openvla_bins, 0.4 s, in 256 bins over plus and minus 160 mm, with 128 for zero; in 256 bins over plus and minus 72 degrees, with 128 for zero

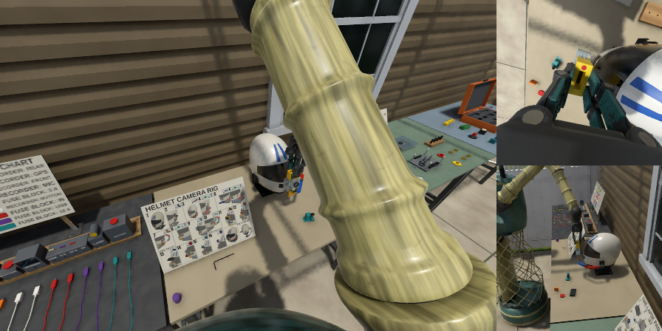R 208 11 855, 1 76 65, -43 -58 69, 25. Base. Head -15 40. Camera 1683, 0 -77 -64

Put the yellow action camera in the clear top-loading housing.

125 132 130 128 128 128 45 128 128 128 128 128
